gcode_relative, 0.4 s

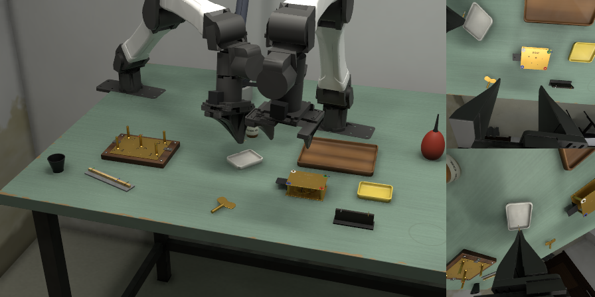R 312 152 60, 29 8 -95, 33 93 18, 1. L 398 297 133, 2 -3 -100, 2 100 -3, 75. Camera 1463 644 742, -79 -37 -49, -41 91 -1

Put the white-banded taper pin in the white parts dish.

T1 G91 G1 X-1.8 Y5.1 Z-20.6 A0.3 B-0.1 C0.2 S0.0
